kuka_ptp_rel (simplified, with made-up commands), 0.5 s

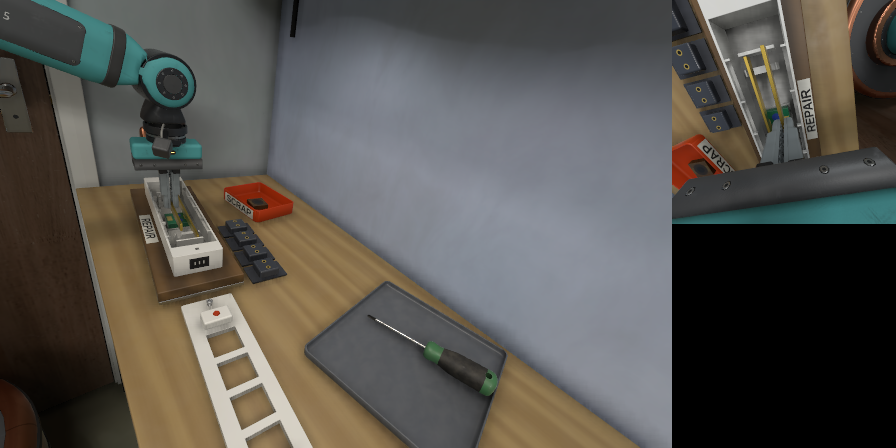R joints -21 -6 113 0 73 -81, 549 189 93, 0 0 -100, -98 -20 0, 3. Camera 584 -435 389, 43 78 -45, 90 -39 19

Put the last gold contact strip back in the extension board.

PTP_REL {A1 -0.03, A2 0.03, A3 0.51, A4 -0.01, A5 -0.55, A6 0.03}
GRIP(0.0)
